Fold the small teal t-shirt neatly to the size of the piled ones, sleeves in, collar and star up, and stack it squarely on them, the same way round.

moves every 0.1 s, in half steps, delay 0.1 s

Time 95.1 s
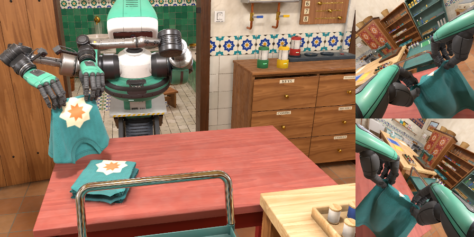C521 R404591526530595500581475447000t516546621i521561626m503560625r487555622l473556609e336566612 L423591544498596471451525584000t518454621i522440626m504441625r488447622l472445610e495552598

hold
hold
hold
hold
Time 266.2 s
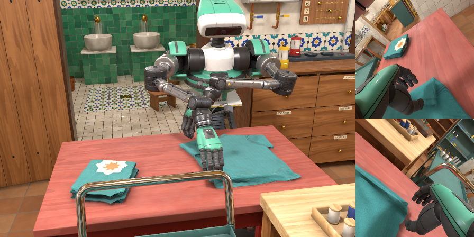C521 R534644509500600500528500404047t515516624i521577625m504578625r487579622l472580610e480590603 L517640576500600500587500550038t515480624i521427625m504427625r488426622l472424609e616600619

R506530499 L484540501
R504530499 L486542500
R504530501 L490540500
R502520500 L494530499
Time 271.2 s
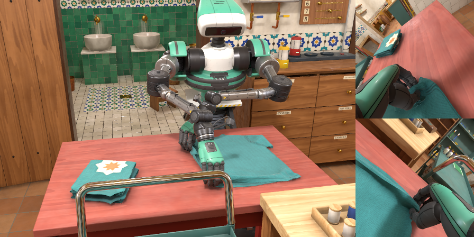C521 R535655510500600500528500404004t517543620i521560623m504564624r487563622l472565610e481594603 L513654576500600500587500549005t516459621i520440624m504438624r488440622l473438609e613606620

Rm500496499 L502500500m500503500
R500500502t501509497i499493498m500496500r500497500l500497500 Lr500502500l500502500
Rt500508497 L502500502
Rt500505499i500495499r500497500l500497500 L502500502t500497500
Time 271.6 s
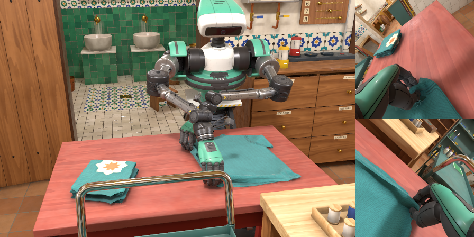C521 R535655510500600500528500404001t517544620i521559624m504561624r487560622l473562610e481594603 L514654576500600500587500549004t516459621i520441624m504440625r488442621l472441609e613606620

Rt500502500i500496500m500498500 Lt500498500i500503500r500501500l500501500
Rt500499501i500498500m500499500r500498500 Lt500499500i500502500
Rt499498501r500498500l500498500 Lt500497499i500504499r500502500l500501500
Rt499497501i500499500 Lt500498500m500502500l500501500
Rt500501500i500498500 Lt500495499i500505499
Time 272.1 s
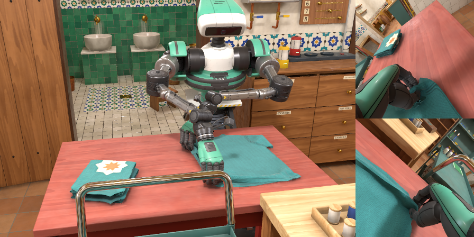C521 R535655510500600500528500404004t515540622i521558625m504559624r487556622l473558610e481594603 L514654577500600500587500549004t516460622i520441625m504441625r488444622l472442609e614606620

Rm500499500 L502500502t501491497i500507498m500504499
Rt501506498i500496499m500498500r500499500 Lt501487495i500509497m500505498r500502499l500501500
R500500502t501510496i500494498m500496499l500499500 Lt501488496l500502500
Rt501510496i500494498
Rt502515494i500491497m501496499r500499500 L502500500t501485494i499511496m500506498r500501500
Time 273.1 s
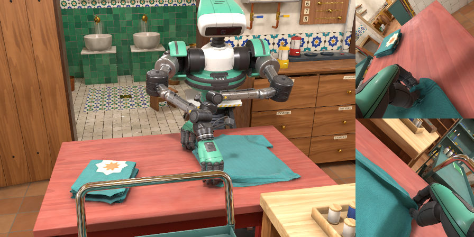C521 R535656510500600500528500404000t516543622i521558625m504558625r487554622l473556610e481594603 L514654577500600500587500549001t516458622i521441625m504443625r487446622l472445610e614606620

Li498518493m500509496
Rr500499500 Ll500501500
Rt503524489i500484494
Rl500499500 Lr500501500
Lt503475488
Ri498483493m500491496r500499500
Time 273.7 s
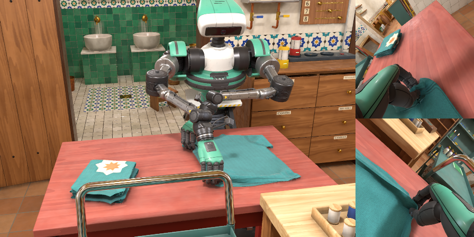C521 R534655510500600500528500404000t517543623i522558625m504558625r487553622l472555610e480594603 L515654577500600500587500549000t516458622i520441626m504444625r487448622l472446610e614606620

Rt502525487l500499500 Ll500501500
R502496500500500502500 L502498500500500502500i500519492m501509496r500501500
R504486501499500506500 L504488501499500506500
R508478503496500510500 L508480503496500510500
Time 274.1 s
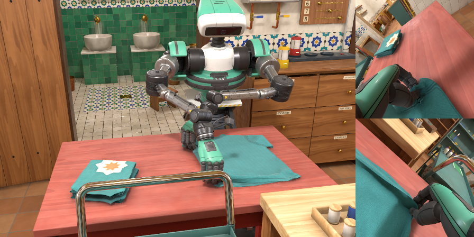C521 R535655510499600500528500404000t515543623i519558625m503557625r487552622l472554610e481594603 L515654577499600500587501549000t516457623i520441626m504443625r487449622l472447610e615606620

R512472504496500512500 L512474504496500512500e532496505
R514474504496500514500 L515474506496500514500e533496507
R516474504496500514500 L517476505498500514500
R517476507496500512500 L519480505498500512500
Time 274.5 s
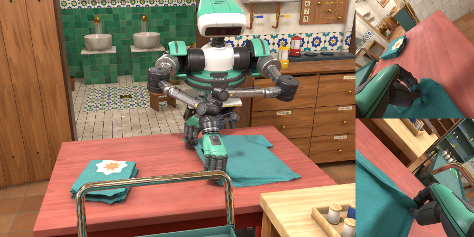C521 R537649511490599497528500404000t515544622i519558625m503556625r487552622l472554610e483590603 L517648578489599497587511549000t516457623i521441626m505443625r487449622l472447610e622606622

R519478507498500512500 L519482507496500512500
R519480505498500512500 L521482507496500512500
R519482505496500512500t503524488 L523484508498500512500
R521484505496500512500 L525486508498500512500
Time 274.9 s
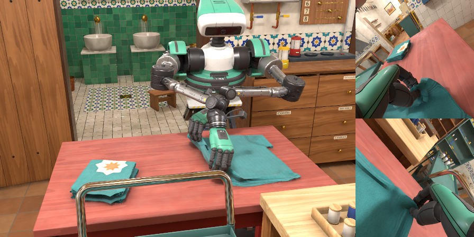C521 R540646512482598495528501404000t515544622i519558625m503556625r487552622l472554610e486588602 L521645579482598495586518549000t516457623i521441626m505443625r487449622l472447610e628607624

R523486508496500512500 L525488508496500512500
R525490508496500514500 L525492508496500512500
R525492508496500514500 L525494508496500512500
R525494506496500512500e533488499 L527496508498500512500
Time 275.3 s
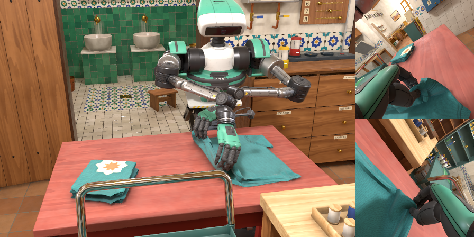C521 R545643513474596493528500404000t516544622i519558625m503556625r487552622l472554610e491586602 L526643580474596493584526548000t517457623i521441626m505443625r487449622l472447610e635609627

R523498508498500512500 L527500508498500512500
R523500508498500512500r500499500 L527502506496500512500
R523506508496500512500 L525506508496500512500
R521508505496500512500 L523508508498500512500
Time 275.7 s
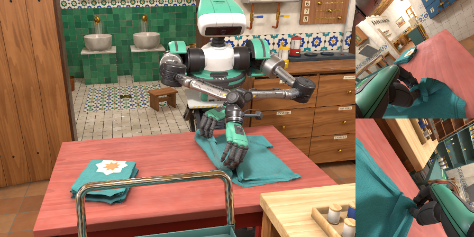C521 R550643514465593491528501404000t516544622i519558625m503556625r487551622l472554610e499585602 L532643582465593490581536547000t517457623i521441626m504443625r487449622l472447610e644613634

R521512505496500512500 L521512507498500512500
R519512505496500512500 L521512505496500512500
R517516505496500512500 L521516505496500512500
R516516504496500512500 L517518507496500512500
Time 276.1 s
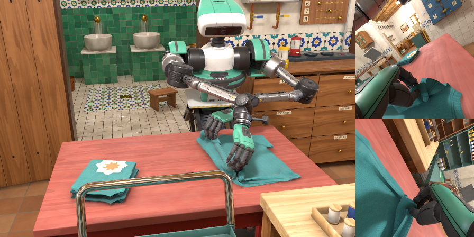C521 R553645515457590488528501404000t516544622i519558625m503556625r487551622l472554610e506586602 L536645583457590488577543546000t517457623i521441626m504443625r487449622l472447610e649615639

R515520506496500512500 L515520506498500512500
R512520504496500512500 L512520504498502512500
R510522504496500512500 L510522504496502512500e512504514
R508518501496500512500 L508520501496500510500
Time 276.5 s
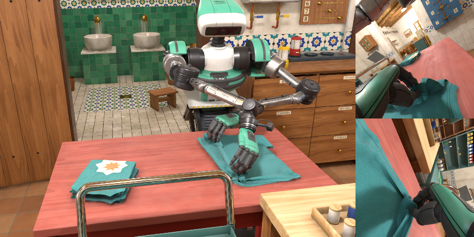C521 R556650516450585486528501404000t516544622i519558625m503556625r487551622l472554610e513589604 L538650584450585487574551545000t517457622i521441626m504443625r487449622l472447610e652617644

R504510501 L506512501
hold
hold
hold
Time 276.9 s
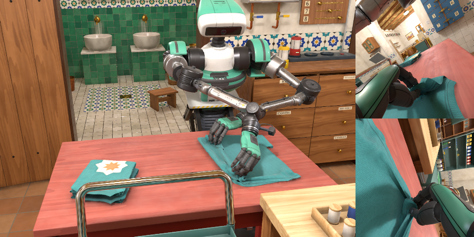C521 R556651516447584485528501404000t516544622i519558625m503556625r487551622l472554610e515590604 L539651584448584486572553545000t517457622i521441626m504443626r487449622l472447610e653618644

hold
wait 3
R496502497 L500502500
R493504493 L500504500
R491506491e502516500
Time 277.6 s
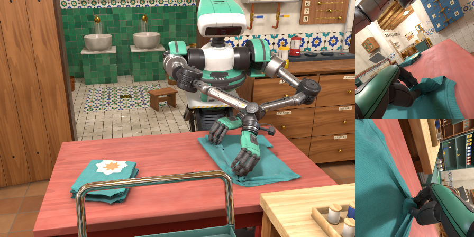C521 R556651516447584485528501404000t516544622i519558625m503556625r487551622l472554610e515591604 L539651584448584486572552545000t517457622i521441626m504443626r487449622l472447610e653618644

R493504491e504518501 L498502500i499519492
R497504493t502517492i501486495m501494497r500502500l500501500e506514503 Lt501482492i499515494m500507497r500499500l500499500
R501500496500500500500t500502499i502494499m501500500r500506500l500505500e506510503 L500498500t499497499i499507498m500502499r500495500l500495500
Rt499491502i501501500m501504501r500507499e504508503 Lt498508501i499500499m500498499r500493499l500494500
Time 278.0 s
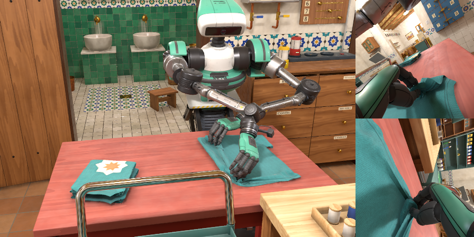C521 R555652514447584485528501404000t516544622i520558625m503556625r487552622l472554610e516594605 L539652583448584486572552545000t517457623i521441626m504443626r487448622l472447610e653618644

R500498498t499491502r500506500l500505499 L500496500t498508502r500493499l501495499
Rt499487502i500506500m500507501r500508500l500508500 L498496500t499512502i500496500m500495500r500493500l500494500
R500498498t499494501i500502500m500502500r500503500l500504500 L500496500i500497500m500497500r500496500l500495500
R502498498t500493500i500506500m500506500r500507500l500508500 L500494500t500511500i500495500m500495500r500494500l500493500
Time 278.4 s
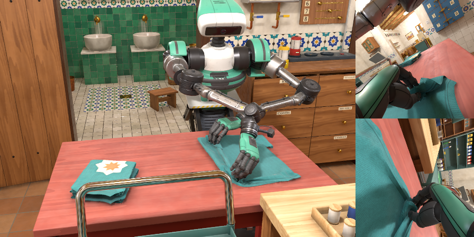C521 R555652514447584486528501404014t515532625i521561625m504561626r487561622l472563609e516594605 L539651583448584486572552545013t515467625i521439625m504439625r487439621l472439609e653618644

R502496498t500499499i500501500m500501499r500502500l500502500 Lt500506500i500499500m500498500r500498500l500497500
R502496498t500495499i500507500m500506499r500507500l500507500 L500496500t500508499i500495500m500495500r500495500l500494500
R504494499t500499500i500502500m500502500r500502500l500502500 L500492500t500501500i500497500l500496500
R512482500t500494500i500507500m500507500r500506500l500507500 L504472501t500503500i500494500m500494500r500494500l500494500
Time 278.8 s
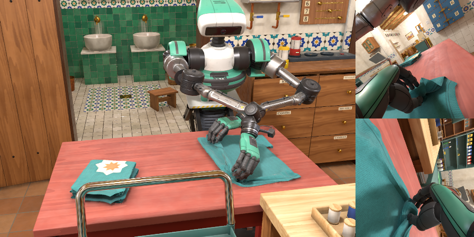C521 R555651513447584486528501404023t515528624i521566625m504566625r487567621l472569609e518594606 L539650583448584486572552545026t515476624i521435625m504435625r487434621l472433609e653617644

R518466501t500497500i500503500m500503500r500502500l500503500 L512452504t500501500
R520454503t500493500i500507500m500506500r500506500l500506500 L517442505t500503500i500495500m500495500r500495500l500495500
R516454504t500498500i500502500m500502500r500502500l500502500 L523444506500498500500t500501500m500498500r500498500l500497500
R506456503503498494500t500496500i500504500m500504500r500504500l500504500 L532454505503492494500t500503500i500496500m500496500r500496500l500496500
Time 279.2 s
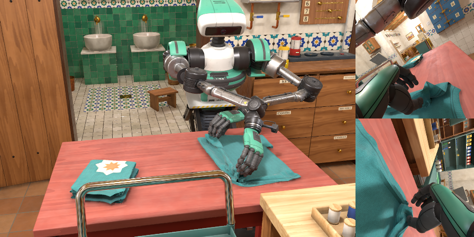C521 R559644513447584486528501404034t515522624i521572625m504571625r487572622l472574609e521591606 L541641584448584486572553545034t515478624i521429625m504429625r487428621l472427609e656613645

R495460503505494491500 L540464504506484489500m500498500
R477460505506492487500 L555468500506480485500t500503500i500497500m500497500r500497500l500497500
R462460510507490483500r500501500 L571470499506478485500t500503500m500498500r500498500l500498500
R445458516507490481500 L586472493509476483500t500503500i500498500m500498500r500498500l500498500
